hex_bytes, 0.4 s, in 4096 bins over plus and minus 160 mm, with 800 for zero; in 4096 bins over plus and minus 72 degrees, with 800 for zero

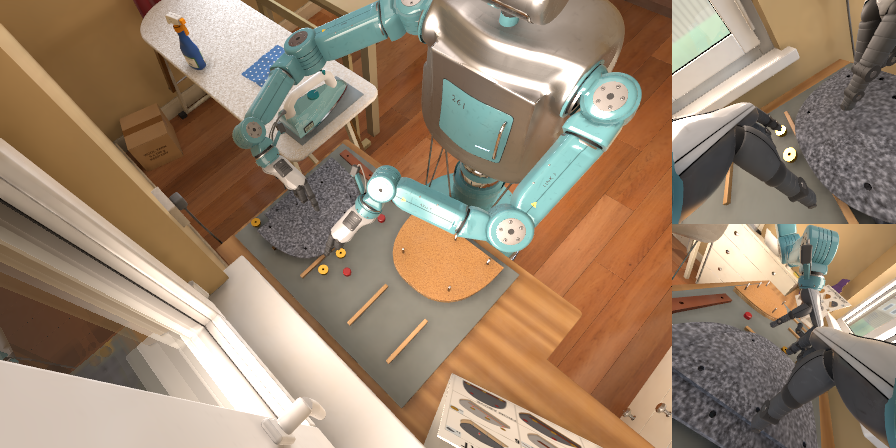R -208 952 593, 11 99 -13, 69 -17 -70, 72, tips 15 -12 123, 15 105 124, 6 44 75. L -103 977 477, -17 98 14, 68 1 73, 72, tips 15 12 123, 15 -106 124, 6 -44 75. Base. Camera 1043, -11 88 47, 99 12 0

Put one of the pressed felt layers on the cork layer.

7F37D385D8008008004028008008008008008008008008007F57F988E80480B803402800800800800800800800800800800800800
